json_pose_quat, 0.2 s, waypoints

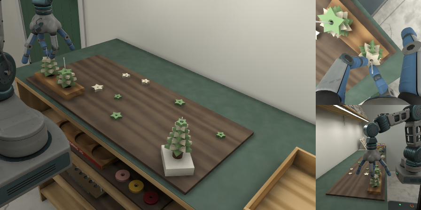R 356 330 128, 0 0 -100, 1 100 0, 9, tips 0 -14 157, 101 0 154, 0 14 158, -101 0 154. Base. Camera -202 -710 639, 64 54 -54, 67 -74 6
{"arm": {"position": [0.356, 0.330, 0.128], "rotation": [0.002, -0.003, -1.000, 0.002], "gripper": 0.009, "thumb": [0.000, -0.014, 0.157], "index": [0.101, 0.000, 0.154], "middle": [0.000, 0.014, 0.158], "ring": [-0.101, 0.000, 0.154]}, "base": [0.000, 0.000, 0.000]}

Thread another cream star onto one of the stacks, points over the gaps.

{"arm": {"position": [0.356, 0.330, 0.134], "gripper": 0.021, "thumb": [0.000, -0.021, 0.158], "index": [0.120, 0.000, 0.142], "middle": [0.000, 0.021, 0.157], "ring": [-0.118, 0.000, 0.143]}}
